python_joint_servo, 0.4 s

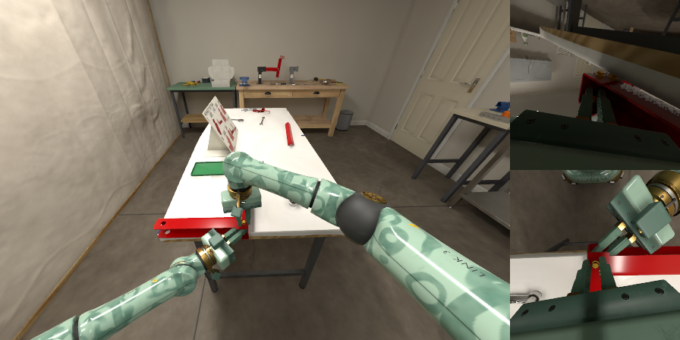R joints 84 -3 -78 62 111 -118 90, 534 37 80, -2 -3 -100, -21 98 -3, 17. L joints 31 35 -59 96 54 14 -21, 531 44 42, 69 -72 2, 72 69 -4, 10. Torso joints 280. Base. Head 0 35. Camera 178 0 533, 82 0 -57, 0 -100 0
right.servo_j([1.473, -0.045, -1.370, 1.087, 1.929, -2.052, 1.576])
right.gripper.move(0.017)
left.servo_j([0.550, 0.602, -1.022, 1.675, 0.934, 0.239, -0.370])
left.gripper.move(0.010)
torso.move(0.280)
base.move(0.000, 0.000, 0.000)
head.move(0.001, 0.612)

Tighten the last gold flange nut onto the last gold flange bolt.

right.servo_j([1.400, -0.057, -1.246, 1.083, 1.856, -2.155, 0.702])
left.servo_j([0.554, 0.600, -1.029, 1.669, 0.931, 0.244, -0.367])
left.gripper.move(0.000)
torso.move(0.281)
